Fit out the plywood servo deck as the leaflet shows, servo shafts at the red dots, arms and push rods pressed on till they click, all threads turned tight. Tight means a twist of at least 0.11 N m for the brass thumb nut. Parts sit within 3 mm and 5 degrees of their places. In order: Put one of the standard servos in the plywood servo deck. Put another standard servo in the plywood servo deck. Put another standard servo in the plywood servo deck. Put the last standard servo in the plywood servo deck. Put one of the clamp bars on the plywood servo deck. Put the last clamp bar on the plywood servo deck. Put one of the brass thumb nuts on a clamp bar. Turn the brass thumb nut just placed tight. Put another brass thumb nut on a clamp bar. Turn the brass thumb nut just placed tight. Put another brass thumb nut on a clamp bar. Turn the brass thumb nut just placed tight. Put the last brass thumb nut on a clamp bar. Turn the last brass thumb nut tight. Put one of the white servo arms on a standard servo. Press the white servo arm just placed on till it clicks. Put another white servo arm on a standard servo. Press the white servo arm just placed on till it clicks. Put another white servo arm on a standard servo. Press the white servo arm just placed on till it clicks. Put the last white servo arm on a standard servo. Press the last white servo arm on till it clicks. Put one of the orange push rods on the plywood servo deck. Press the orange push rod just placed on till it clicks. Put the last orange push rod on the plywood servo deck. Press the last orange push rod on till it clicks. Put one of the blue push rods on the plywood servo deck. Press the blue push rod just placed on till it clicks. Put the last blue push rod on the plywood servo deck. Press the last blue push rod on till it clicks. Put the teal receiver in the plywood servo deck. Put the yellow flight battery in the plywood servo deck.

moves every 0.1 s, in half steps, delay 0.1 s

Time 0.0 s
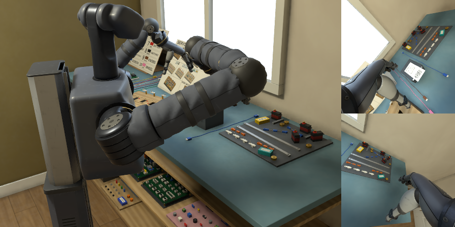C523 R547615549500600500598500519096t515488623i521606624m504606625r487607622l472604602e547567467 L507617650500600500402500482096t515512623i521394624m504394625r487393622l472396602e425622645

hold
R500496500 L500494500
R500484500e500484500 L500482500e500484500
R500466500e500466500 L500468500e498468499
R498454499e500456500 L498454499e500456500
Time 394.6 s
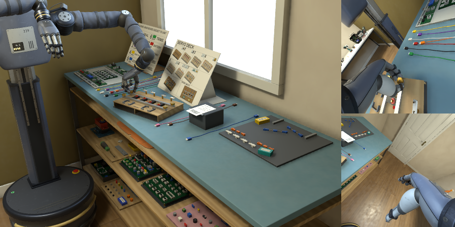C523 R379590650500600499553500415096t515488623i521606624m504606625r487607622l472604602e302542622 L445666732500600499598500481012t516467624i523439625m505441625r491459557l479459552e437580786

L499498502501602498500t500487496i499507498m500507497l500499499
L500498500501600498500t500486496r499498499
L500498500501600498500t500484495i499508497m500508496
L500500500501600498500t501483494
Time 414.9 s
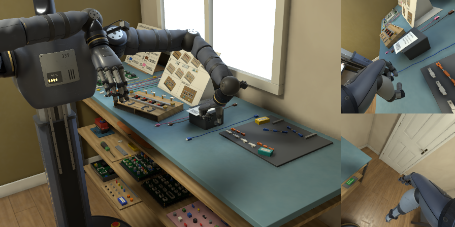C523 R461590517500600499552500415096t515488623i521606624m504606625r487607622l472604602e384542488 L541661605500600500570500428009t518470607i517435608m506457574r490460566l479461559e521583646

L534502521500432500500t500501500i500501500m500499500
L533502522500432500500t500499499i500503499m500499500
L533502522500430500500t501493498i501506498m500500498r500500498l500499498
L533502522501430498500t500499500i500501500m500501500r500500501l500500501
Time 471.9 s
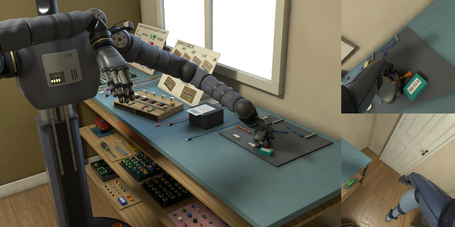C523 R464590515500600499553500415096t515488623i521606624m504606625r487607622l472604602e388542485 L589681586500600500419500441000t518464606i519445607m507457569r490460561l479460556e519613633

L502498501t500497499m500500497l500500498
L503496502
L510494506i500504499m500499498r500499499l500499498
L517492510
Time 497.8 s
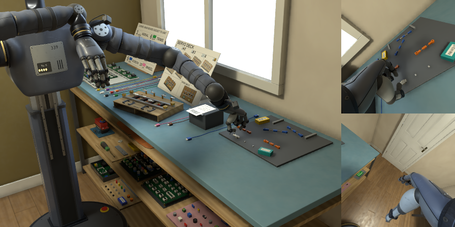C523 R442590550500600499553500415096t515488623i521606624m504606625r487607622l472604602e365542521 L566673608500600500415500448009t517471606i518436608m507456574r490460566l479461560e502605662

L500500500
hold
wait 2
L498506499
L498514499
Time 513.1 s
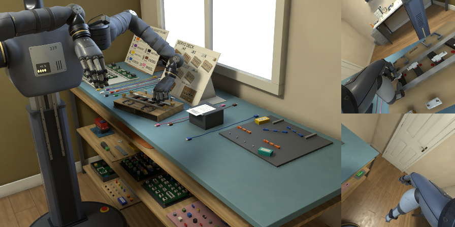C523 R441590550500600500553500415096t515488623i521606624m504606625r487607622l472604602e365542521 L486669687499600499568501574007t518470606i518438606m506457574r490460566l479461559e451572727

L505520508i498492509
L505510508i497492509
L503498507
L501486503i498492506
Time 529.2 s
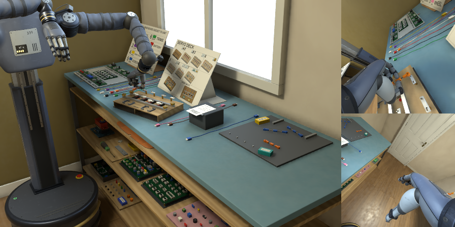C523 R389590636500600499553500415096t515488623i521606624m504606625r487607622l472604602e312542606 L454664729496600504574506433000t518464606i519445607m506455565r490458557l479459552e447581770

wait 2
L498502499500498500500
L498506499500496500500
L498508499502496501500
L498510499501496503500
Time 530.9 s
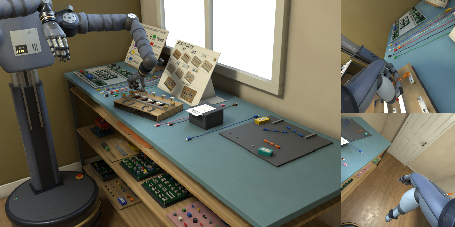C523 R389590636500600499553500415096t515488623i521606624m504606625r487607622l472604602e312542606 L454668728495600504577507436000t517464606i519445607m506455565r490458557l479459552e447583769

Lt500502500i500498500
Lt500503501i500497500
Lt500504500i500496499
Lt500504500i499496500
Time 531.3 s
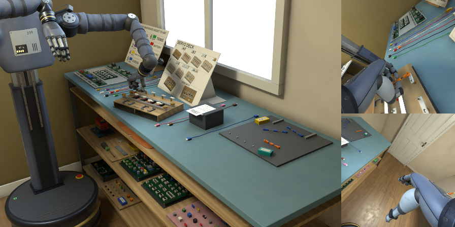C523 R389590636500600499553500415096t515488623i521606624m504606625r487607622l472604602e312542606 L454668728495600504577507436001t518465606i519444608m506455565r490458557l479459552e447583769

Lt500502499i499496500m500501504r500500502l500501502
Lm500500506
L500496500m500501507r500502506l500502505
L502490501m500500502
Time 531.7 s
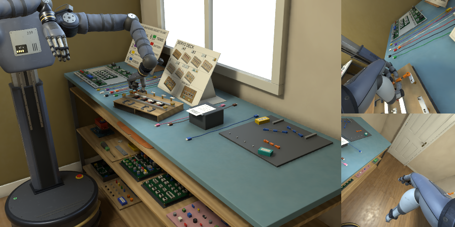C523 R389590636500600499553500415096t515488623i521606624m504606625r487607622l472604602e312542606 L454668728495600504577507436006t517469606i518438607m506456568r490458559l478460554e447583769

L506486501498496499500m500500502r500500504l500500503
L516486505498486496500m500500502r500500502l501500502
L527490509497476493500r500500502
L535496512497470493500m500500502l501500502
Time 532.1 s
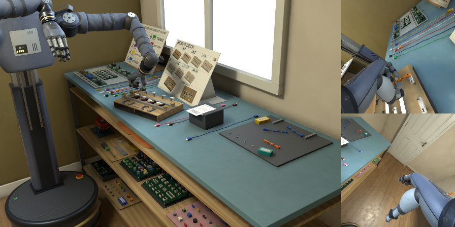C523 R389590636500600499553500415096t515488623i521606624m504606625r487607622l472604602e312542606 L455665729496600503579505439006t517469606i518438607m506456572r490459564l478461558e447581770

L532502513496472495500r500500502
L524510507496482495500m500500501l500500501
L511516505498490496500
L503520502
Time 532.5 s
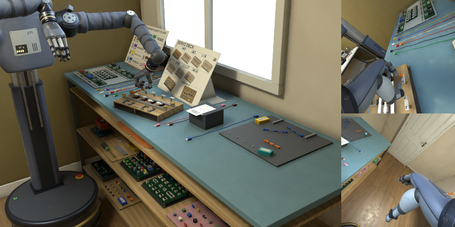C523 R389590636500600499553500415096t515488623i521606624m504606625r487607622l472604602e312542606 L462666731500600500589500455006t517469606i518438607m506457574r490459566l479461560e446579772

L502524501i500499502
L504528500
L507526500i499498505
L507524500
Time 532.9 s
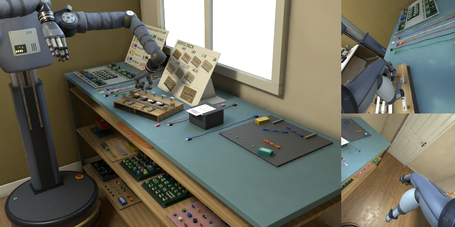C523 R388590636500600499553499415096t515488623i521606624m504606625r487607622l472604602e312542606 L462667731500600500590500457006t517469606i519439603m506457574r490459566l479461560e446580771

Li499498507
Li498497508
Li498497509
Li498496510
Li498495510
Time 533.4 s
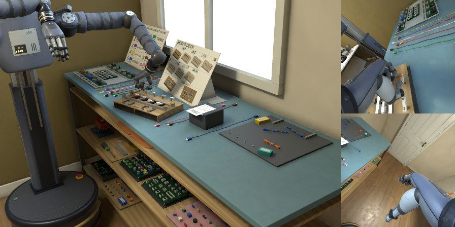C523 R388590636500600499553499415096t515488623i521606624m504606625r487607622l472604602e312542606 L462667731500600501590500457005t517469606i519440604m506457574r490459566l479461560e446580771

Li498494510
Li498493509
L507526500i498492509
L505522499
L505512499498500499500i498491508
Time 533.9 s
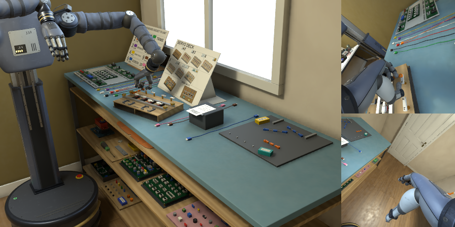C523 R388590636500600499553499415096t515488623i521606624m504606625r487607622l472604602e312542606 L462666731500600501590500457005t517469606i518440606m506457574r490459566l479461560e446580772

L503498499
L503484499500494500500i498491506
L505470496500482500500
L511462493500466500500i499497500
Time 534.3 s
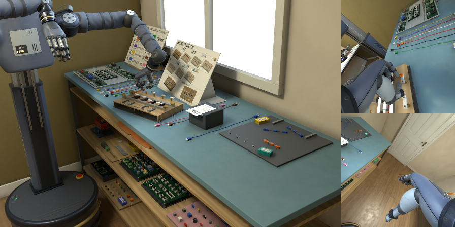C523 R389590636500600499553500415096t515488623i521606624m504606625r487607622l472604602e312542606 L463664731500600501591501459008t517469606i517434613m506457574r490459566l479461560e446579772

L523466488500452500500i501504495
L533476485498440499500i501506494
L539486482499432497500i501505495
L543490484501428498500t500500501
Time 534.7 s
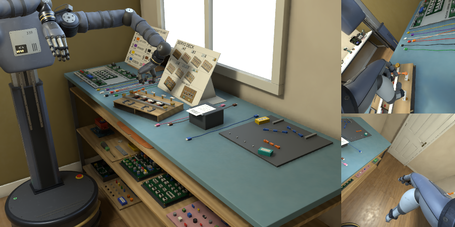C523 R389590636500600499553500415096t515488623i521606624m504606625r487607622l472604602e312542606 L467657729500600501600500492008t517469606i517434610m506457574r490459566l479461560e445577774

L543488484500426500500
L541486483498426499500
L539488482498428499500
L541490483498428499500
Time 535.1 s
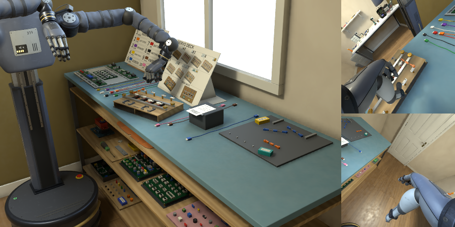C523 R389590636500600499553500415096t515488623i521606624m504606625r487607622l472604602e312542606 L476655725500600501589500545007t517469607i518436608m506457574r490459566l479461560e444575775

L541490483501426498500
L541488483501426498500
L539488482499428497500e488484521
L541488483499428497500e485486521
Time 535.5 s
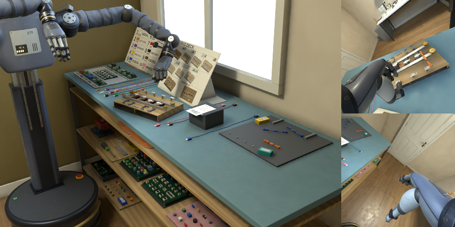C523 R389590636500600499553500415096t515488623i521606624m504606625r487607622l472604602e312542606 L485653721499600502553499585007t517469607i518436608m506457574r490459566l479461560e442572778

L540488480498426499500
L541490483498426499500
L541490483499428497500
L539488482501428498500
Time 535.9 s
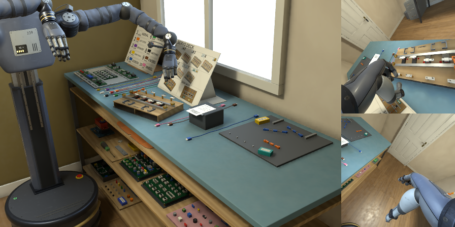C523 R389590636500600499553500415096t515488623i521606624m504606625r487607622l472604602e312542606 L493650717499600501508499600007t517469607i518436608m506457574r490459566l479461560e440569781

L539488482501426498500
L536488482501430498500
L534490483499440497500e509472482
L531492484499446497500
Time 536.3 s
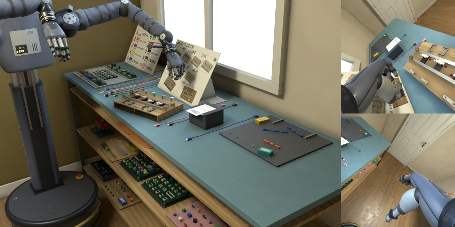C523 R389590636500600499553500415096t515488623i521606624m504606625r487607622l472604602e312542606 L503648714499600501449498586007t517469607i518436608m506457574r490459566l479461560e439565781

L528494484500448500500
L528490484500448500500
L523492488499456497500
L518494494499468497500
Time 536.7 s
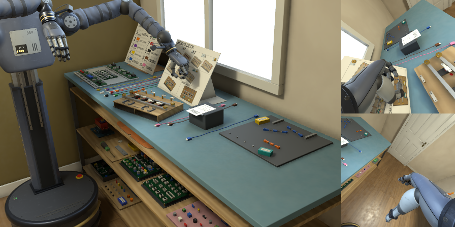C523 R389590636500600499553500415096t515488623i521606624m504606625r487607622l472604602e312542606 L510646710499600501421498561007t517469607i518436608m506457574r490459566l479461560e442562777

L509496496500482500500
hold
L500500500
hold
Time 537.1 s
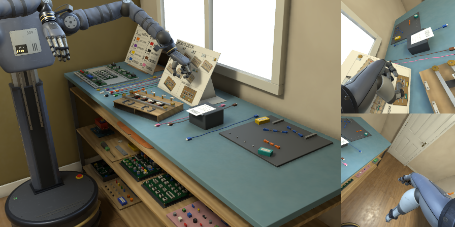C523 R389590636500600499553500415096t515488623i521606624m504606625r487607622l472604602e312542606 L512645709499600501412499548007t517469607i518436608m506457574r490459566l479461560e443565776

hold
B502500500
B508500500
B516500500
B524500500
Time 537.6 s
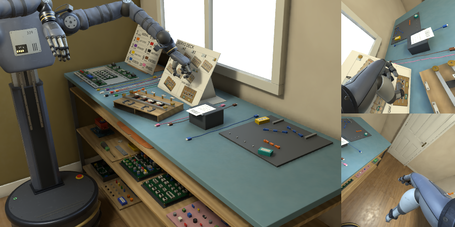C523 R389590635500600499553499415096t515488623i521606624m504606625r487607622l472604602e313542605 L513645709499600501412499548007t517469607i518436608m506457574r490459566l479461560e443565775

B532500500
B539500500
B545500500
B551500500
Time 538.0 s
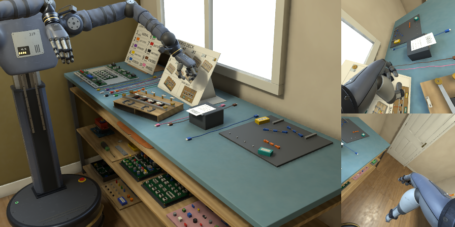C523 R395590626500600499553499415096t515488623i521606624m504606625r487607622l472604602e320542594 L518645699499600501412499548007t517469607i518436608m506457574r490459566l479461560e450564764

B557500500
B562500500
B565500500
B568500501
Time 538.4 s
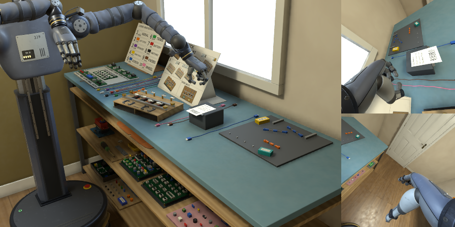C523 R409590604500600499553499415096t515488623i521606624m504606625r487607622l472604602e333542574 L532645677499600501412499548007t517469607i518436608m506457574r490459566l479461560e463564744

B571500501
B572500500
B572500500
B572500500
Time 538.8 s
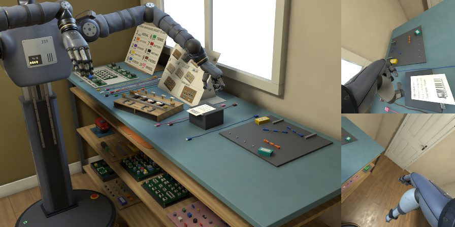C523 R425590578500600499553500415096t515488623i521606624m504606625r487607622l472604602e349542549 L548645652499600501412499548007t517469607i518436608m506457574r490459566l479461560e479565719

B572500500
B570500500
B566500501
B562500501
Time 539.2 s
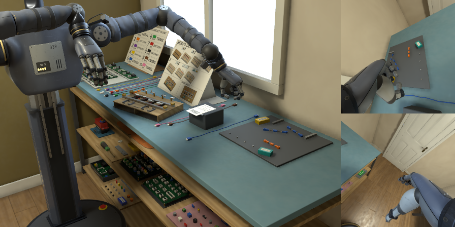C523 R442590552500600499553500415096t515488623i521606624m504606625r487607622l472604602e365542523 L565645626499600501412499548007t517469607i518436608m506457574r490459566l479461560e495565693

B558500500
B553500500
B547500500
B541500500
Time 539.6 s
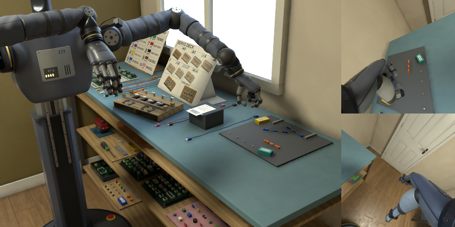C523 R455590531500600500553500415096t515488623i521606624m504606625r487607622l472604602e379542501 L578645604499600501412499548007t517469607i518436608m506457574r490459566l479461560e508565672

B534500500
B527500500
B519500500
B511500500
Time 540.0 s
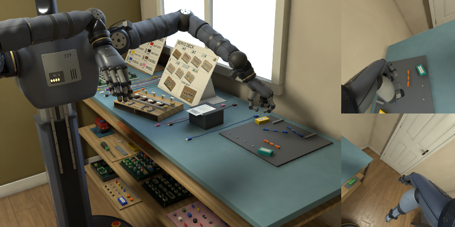C523 R464590517500600500553500415096t515488623i521606624m504606625r487607622l472604602e387542488 L586645591499600501412499548007t517469607i518436608m506457574r490459566l479461560e517565659

hold
hold
L501500505498494499500i500501500
L507506504498486499500t500499499i500502499r500500499l500500499
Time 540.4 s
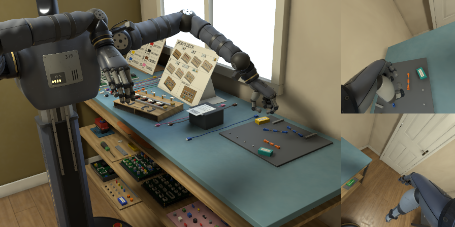C523 R465590515500600500553500415096t515488623i521606624m504606625r487607622l472604602e388542486 L588645589499600501412499548007t517469607i518436608m506457574r490459566l479461560e518565656

L510516503500474500500t500501500i500501500r500501500l501500500
L513524501501460498500t500500499
L518530501501448498500t500501500
L518534501498438499500t500499500
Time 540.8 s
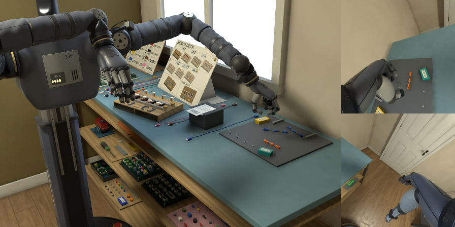C523 R465590515500600499553500415096t515488623i521606624m504606625r487607622l472604602e388542486 L590648590500600500405500530007t517469606i518437608m506457574r490460566l479461560e519569655

L519536500498434499500
L518538497501434498500
L518540494503436499500
L516542496502440501500
